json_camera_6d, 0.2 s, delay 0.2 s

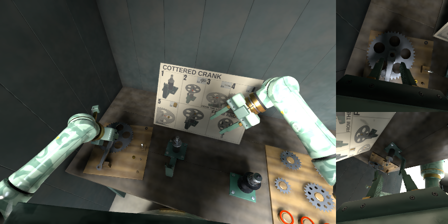R 183 44 559, -68 51 53, 52 84 -14, 50. L -256 104 681, 6 26 96, 99 14 -10, 44. Base. Head 5 52. Camera 690, 0 -62 -79
{"right": {"position": [0.183, 0.044, 0.559], "rotation": [0.518, -0.179, 0.837, 0.523, 0.840, -0.144], "gripper": 0.050}, "left": {"position": [-0.256, 0.104, 0.681], "rotation": [0.162, -0.956, 0.246, 0.985, 0.141, -0.099], "gripper": 0.044}, "base": [0.000, 0.000, 0.000], "head": [0.087, 0.907]}

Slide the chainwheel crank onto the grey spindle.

{"right": {"position": [0.183, 0.044, 0.559], "rotation": [0.517, -0.179, 0.837, 0.523, 0.840, -0.144], "gripper": 0.050}, "left": {"position": [-0.257, 0.106, 0.687], "rotation": [0.162, -0.956, 0.244, 0.985, 0.142, -0.097], "gripper": 0.044}, "base": [0.000, 0.000, 0.000], "head": [0.087, 0.907]}
